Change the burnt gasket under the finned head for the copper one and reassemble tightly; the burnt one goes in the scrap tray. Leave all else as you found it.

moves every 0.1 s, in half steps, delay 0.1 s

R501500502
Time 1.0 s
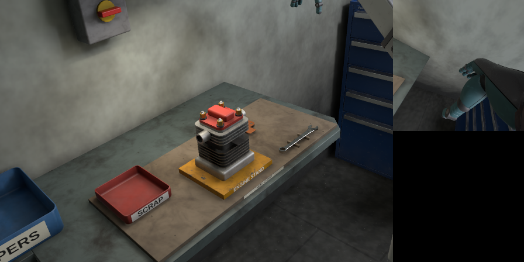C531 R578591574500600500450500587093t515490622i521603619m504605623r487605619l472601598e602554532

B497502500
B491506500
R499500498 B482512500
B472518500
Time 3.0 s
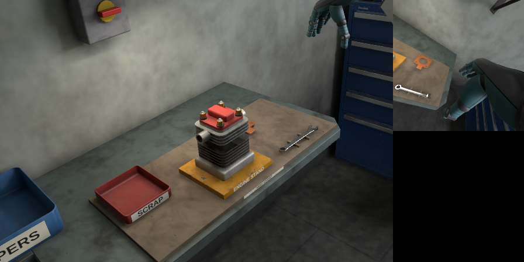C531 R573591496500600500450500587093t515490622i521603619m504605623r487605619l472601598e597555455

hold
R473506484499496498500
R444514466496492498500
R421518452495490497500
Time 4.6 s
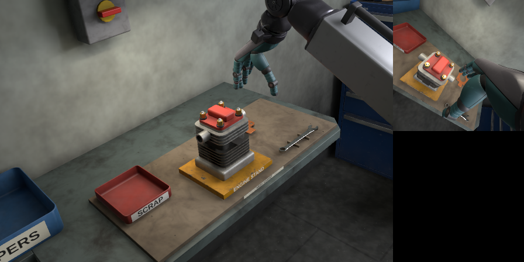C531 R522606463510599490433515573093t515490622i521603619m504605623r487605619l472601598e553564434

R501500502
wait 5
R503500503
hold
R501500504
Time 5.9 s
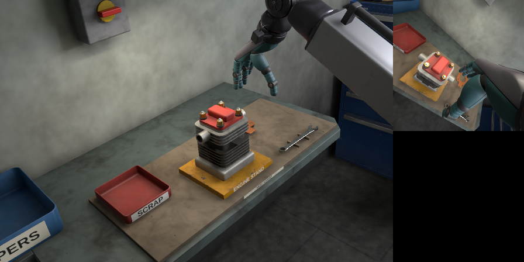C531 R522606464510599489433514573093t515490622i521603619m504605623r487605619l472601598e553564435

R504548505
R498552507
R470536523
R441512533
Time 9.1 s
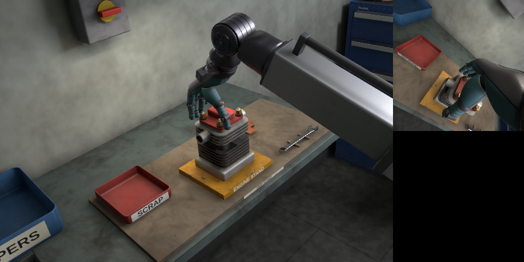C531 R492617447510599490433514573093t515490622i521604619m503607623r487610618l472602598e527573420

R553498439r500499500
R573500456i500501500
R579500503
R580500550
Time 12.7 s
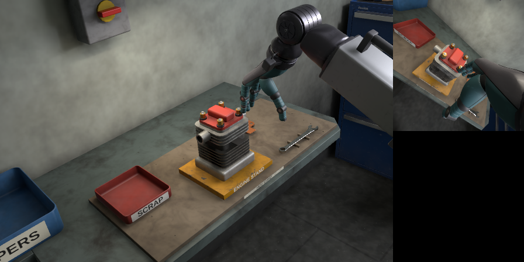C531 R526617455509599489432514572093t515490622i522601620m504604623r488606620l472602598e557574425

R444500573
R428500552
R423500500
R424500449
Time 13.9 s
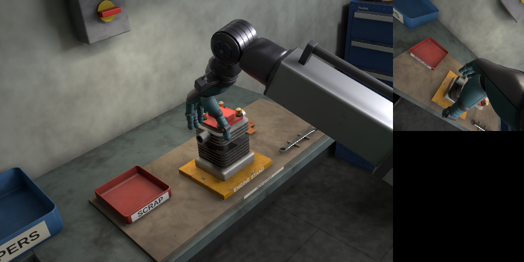C531 R494617436510599490433514573093t515490622i521603619m504605623r488606619l472602598e528573413

R579500503m500501500
R581500551
R584500578r498500500
R590502592m498502500r490504499
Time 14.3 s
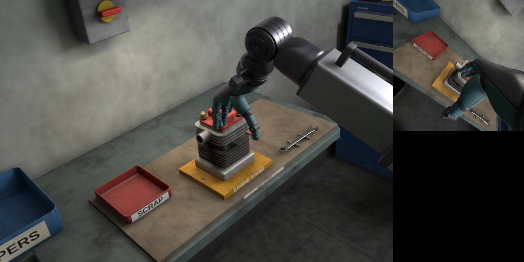C531 R510617438509599490431514571093t515490622i522604619m507602623r492603620l472602598e543574410

R582500582i498502499m499502500r497501499
R571500579r497504499
R531500587m496504499
R480502586m498502500
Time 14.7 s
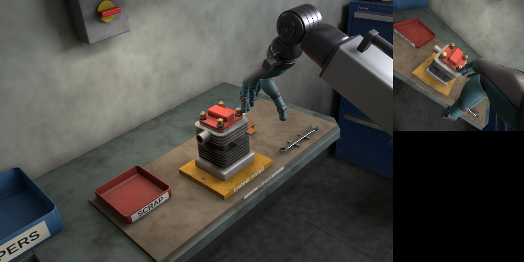C531 R526617455509599489432514572093t515490622i522602620m505604623r487606619l472602598e558574425

R444500573m499500500
R430500550r500499500
R424500497
R423500448
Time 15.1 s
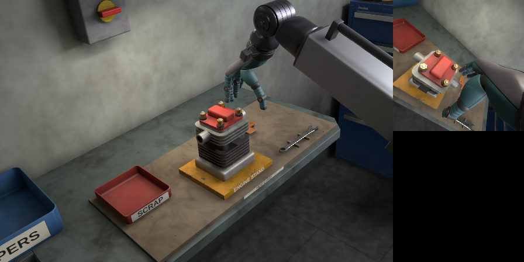C531 R514617468510599489433515572093t515490622i521604619m504605623r488606619l472602598e548573439

R423500424
R421500418
R421500418i501497501
R431500420m501498500
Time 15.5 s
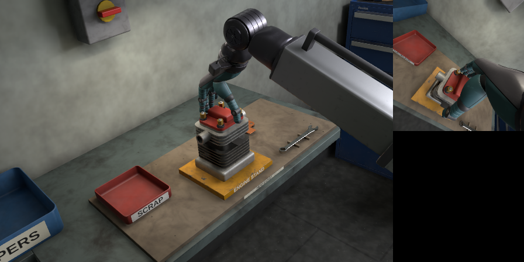C531 R498617453510599490433514573093t515490622i518608617m503606623r487607619l472602598e534573427

R469500418
R514500424i501500500r503493503
R553500439i500501500r501498501
R573498456
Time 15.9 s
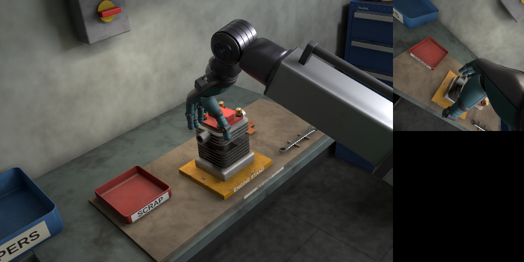C531 R494617436510599490433514573093t515490622i522603619m504605623r488605620l472602598e528573413

R579500503r500501500
R579500551
R582500577r498500500
R597500596m498501500r489503499
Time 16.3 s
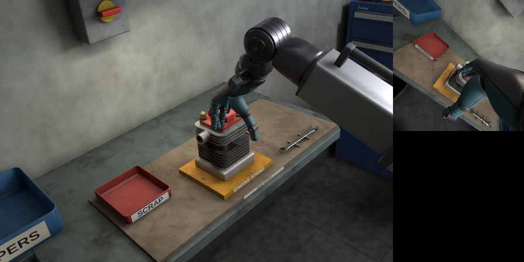C531 R509616437509599490430514570093t515490622i522604619m508602623r495602620l472602598e543574410

R586502587m497503500r496502499
R575500575r497503499
R550502552m497505499r498503500
Rm499502499
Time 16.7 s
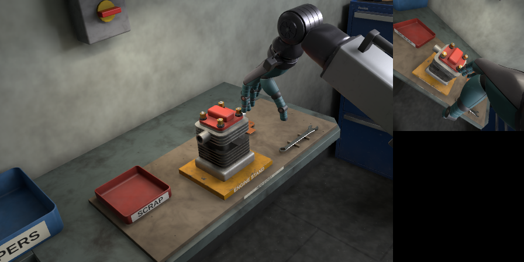C531 R527617454509599489432514572093t515490622i522602619m504604623r488606619l472602598e558574424

hold
R498500501m499500500r500499500
hold
hold
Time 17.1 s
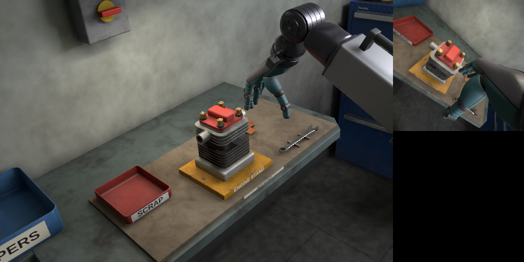C531 R528617455510599489432514572093t515490622i522603619m504606622r487606619l472602598e559574426

R483500536
R463500567
R442500571
R430500550
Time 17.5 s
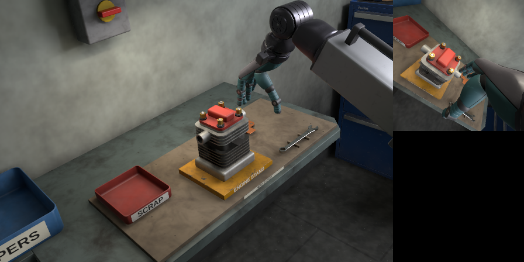C531 R524617461510599489433515572093t515490622i522603619m504605623r487605619l472602598e555574433

R424500497
R426498448
R425500422501498502500
R422500416
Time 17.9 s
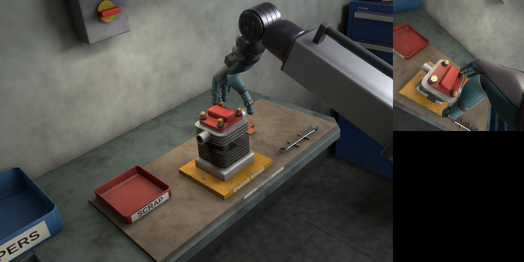C531 R506617461510599490433514573093t515490622i520606618m502609622r487606619l472602598e541573434

R422500416i501497501r503496502
R432500419m500498501
R470500420
R515500423i499500500r503493503
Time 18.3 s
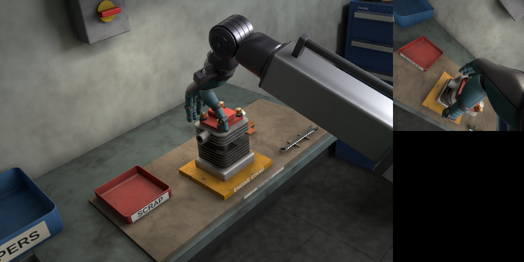C531 R491617444510599490432514572093t515490622i522603619m503606623r487609618l472602598e527573420

R554500437i500501500r500499500
R573500456i500501500
R579500503
R579500551
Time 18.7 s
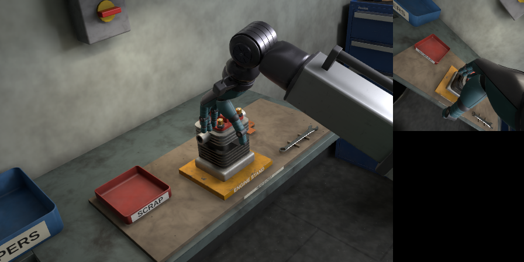C531 R503617432509599490432513572093t515490622i521604619m504605623r488606619l472602598e536574407

R582500577
R585500585m498502499r496504499
R583500584i497502499m499503499r499501500
R574500582r497502500
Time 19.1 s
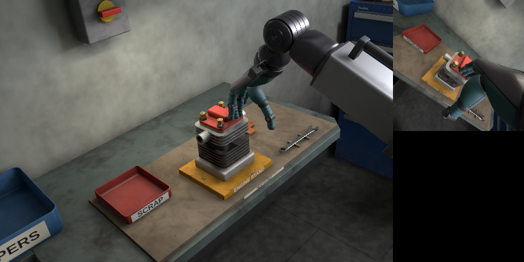C531 R519617446509599490431514571093t515490622i522603619m505604623r492601621l472602598e551574418

R533502587m498504499r498503499
R482502587m499501500
R442500571
R428500549r500499500
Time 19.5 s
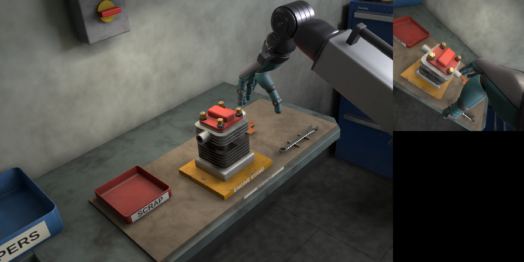C531 R524617461509599489432514572093t515490622i521603619m505605623r487606619l472602598e556574433

R424500497
R423498451
R423500424
R422500416i503496502
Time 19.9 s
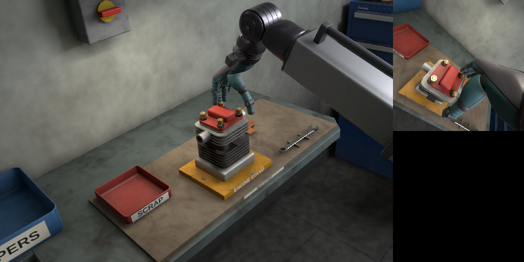C531 R506617461510599490433514572093t515490622i520606618m502609622r487606619l472602598e541573434

R422500416
R433500420
R469502418m503495501r501498501
R515500423
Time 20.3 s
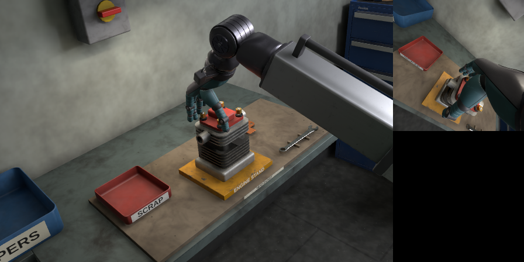C531 R491617444510599490433514573093t515490622i522603619m504606623r486610618l472602598e528573420

R553498436i500501500m500499500
R571498457
R578500504r500501500
R581500551
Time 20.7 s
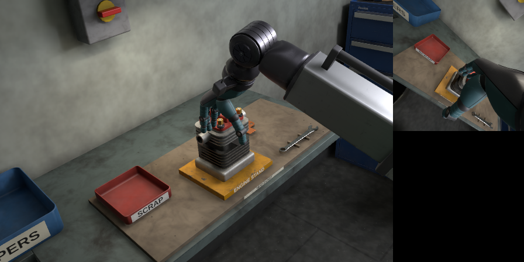C531 R503617432509599490432513572093t515490622i522604619m504605623r488605620l472602598e536574407

R582500577
R583502584m498503500r497503499
R582502582i497502499m499502500
R574500582r497504498
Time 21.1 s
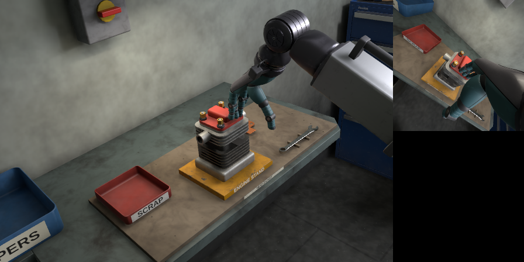C531 R517617444509599490431514571093t515490622i522603619m505604623r491603620l472602598e551574418

R531500587m497505499r498503499
R481502585m499502499
R442500571r500499500
R428500549
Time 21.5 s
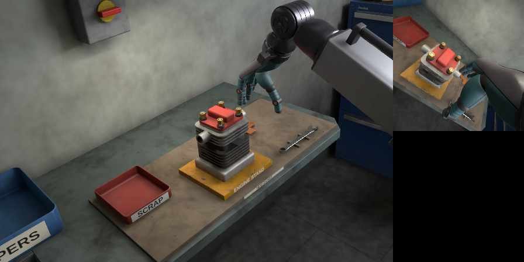C531 R524617462510599489432514572093t515490622i521604619m505605623r487607619l472602598e556574433

R422500499
R423500451
R423500424
R424500418i502496502
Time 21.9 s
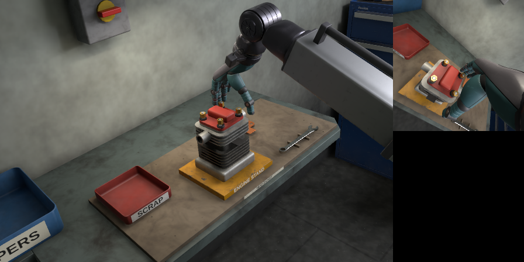C531 R506617461510599490432514572093t515490622i520606618m503609622r487606619l472602598e541573434

R424500418i501497501m500498501r501496502
R432500419m500498501
R469500418
R515500426i501500500r503492503
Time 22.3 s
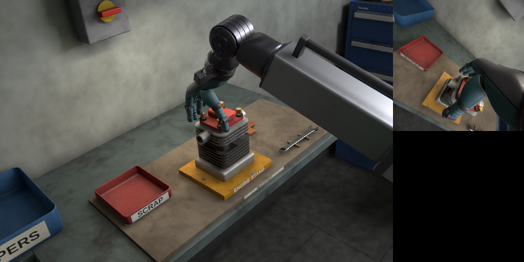C531 R491617444510599490432514572093t515490622i521603619m503606623r486610618l472602598e527573420

R553498439i500501500r501498501
R571498457
R578500504
R581500551
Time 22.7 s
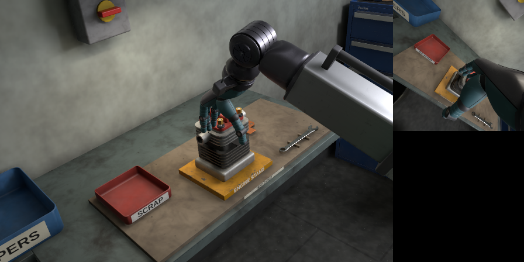C531 R503617432509599490432513572093t515490622i521604619m504605623r488605620l472602598e536574407

R584500578r498500500
R591502593m498501500r490505499
R582502582m499502499r497501499
R575500575r497504498
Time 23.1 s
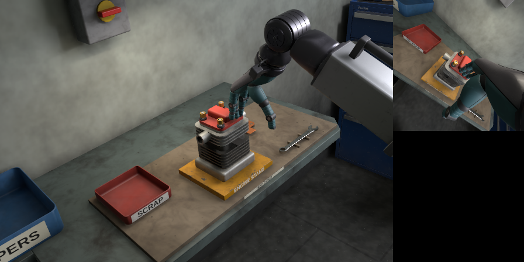C531 R520617447509599490431514571093t515490622i521603619m506604624r490601621l472602598e551574418

R550500552m497505499r499502499
Rm499502500
hold
R498500501m499500500
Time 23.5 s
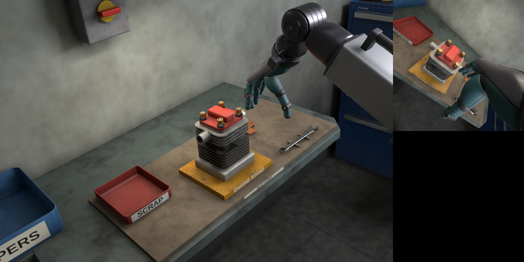C531 R528617455509599490432514572093t515490622i521603619m505605623r488606619l472602598e560574426

hold
hold
R483500536
R463500567
R441500570
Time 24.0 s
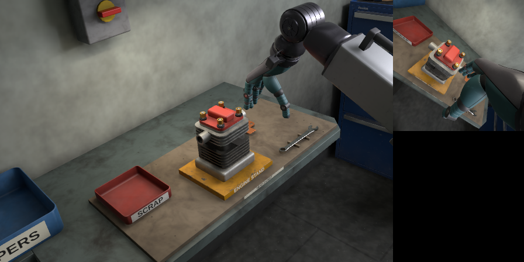C531 R527617455510599490432514572093t515490622i521603619m504605623r488606619l472602598e558574428

R428500549
R425500499
R426500451
R422500422
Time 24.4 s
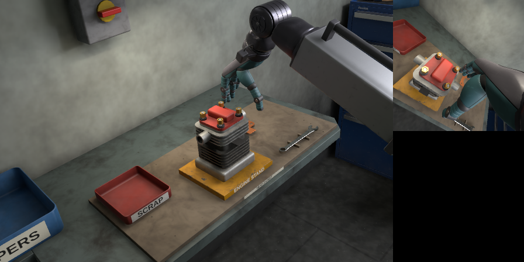C531 R514617467510599489432515572093t515490622i521603619m504605623r488606619l472602598e545573437

R421500415i504496502
R424498415
R433500420i503495502m501498500r501498501
R470500420i501496502
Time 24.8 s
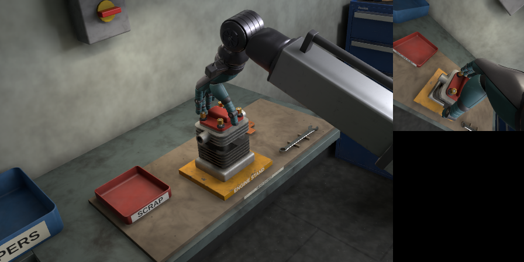C531 R498617452510599490433514573093t515490622i518609617m503607623r487607619l472602598e530573423

R517500422i500499500m501497501r504492503
R559500430r501497501
R580500446
R585500498r499501500
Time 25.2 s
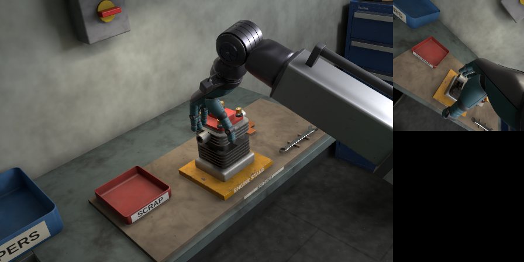C531 R497617433510599490432514572093t515490622i522603619m504605623r488605620l472602598e533574408

R580498553
R575500581
R573500585
R575500583
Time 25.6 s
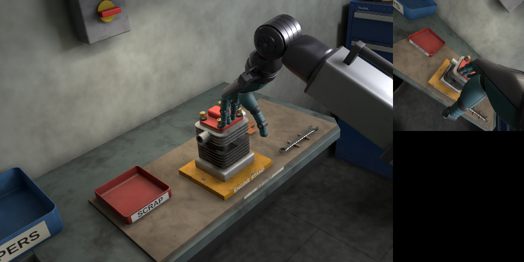C531 R512616438509599490432514572093t515490622i522603619m504605623r487606620l472602598e548574413

R571500584r498502499
R528502584m499504499r499502499
R479502579i499503499
R444500567r499500500
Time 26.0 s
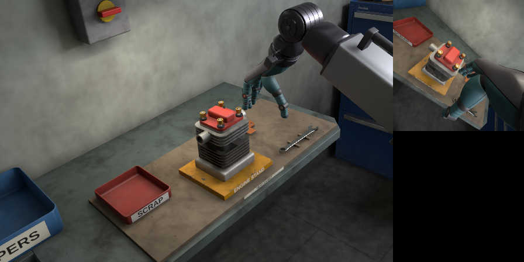C531 R526617457509599490432514572093t515490622i522602619m504604623r488606620l472602598e558574428

R430498547
R424500497
R424500449
R423500424
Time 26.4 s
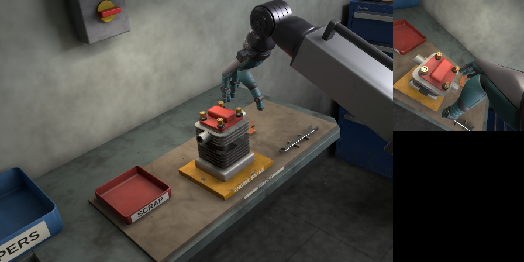C531 R512617466510599489432515572093t515490622i519605618m504605623r487606620l472602598e545573437

R422500416i503496502
R424500415r503496501
R434500417r501500500
R469500418i502496502m503495501r501498500
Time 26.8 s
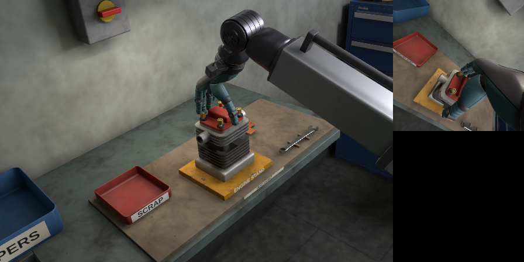C531 R498616452510599490433514573093t515490622i518609617m504607623r487607619l472602598e531573423

R515500423i500499500r504492503
R559500430i499500500m500499500
R580500446
R585500498
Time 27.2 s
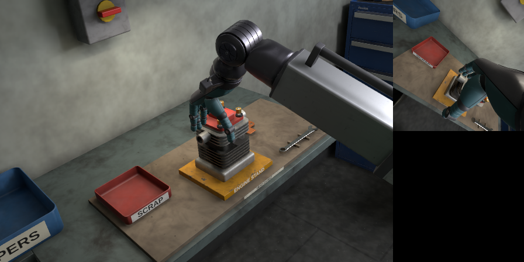C531 R495617435510599490432514572093t515490622i522603619m504605623r488605619l472602598e533574409

R581498551r500501500
R575500581
R572500586
R573500585
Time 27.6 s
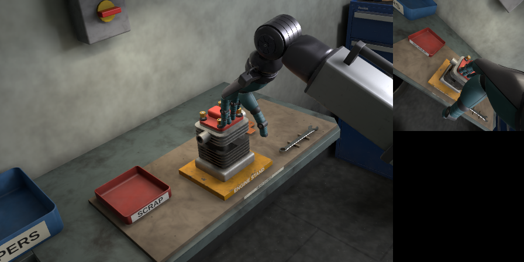C531 R512616438509599490432514572093t515490622i521603619m504605623r488606619l472602598e548574413

R569500583r498502499
R530502583m499505499
R480500581i500503499
R445500568
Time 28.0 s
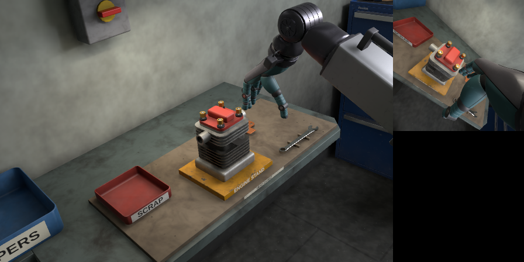C531 R526617457509599490432514572093t515490622i521602619m504605623r488605619l472602598e558574428

R430500547
R424500497
R424498449
R423500424
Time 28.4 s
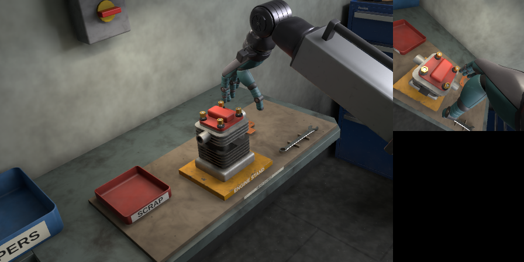C531 R514617467510599489432515572093t515490622i521603619m504605622r487605619l472602598e545573437

R422500416
R424500415i501498501
R432500419i503496502m500498501
R470500420
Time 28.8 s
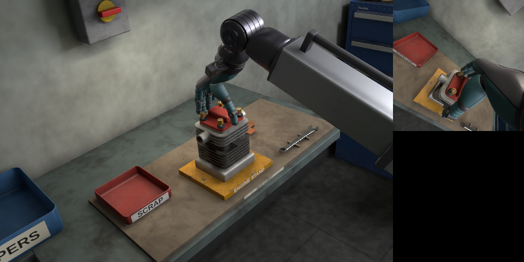C531 R498616452510599490433514573093t515490622i518609617m504607622r487607619l472602598e531573423

R515500423i500499500
R559500433
R580500446i499501500
R585500498
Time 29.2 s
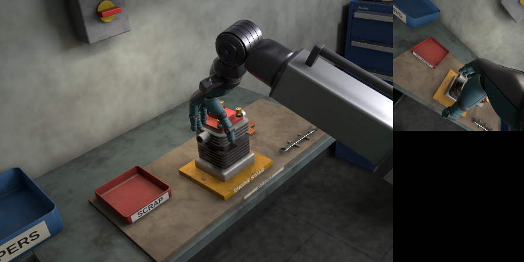C531 R497616434510599490432514572093t515490622i522603619m504605623r487606619l472602598e533573409

R582500548
R581500575
R581500578
R581500578
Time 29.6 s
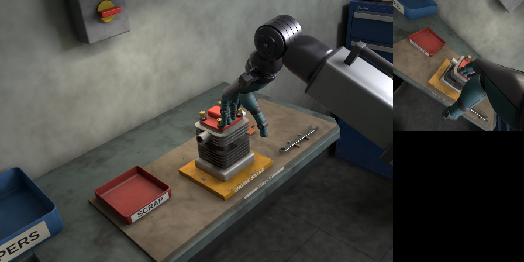C531 R512617437509599490432514572093t515490622i521603619m504605623r487606619l472602598e549574413

R574500571
R546500544
R517500517
hold
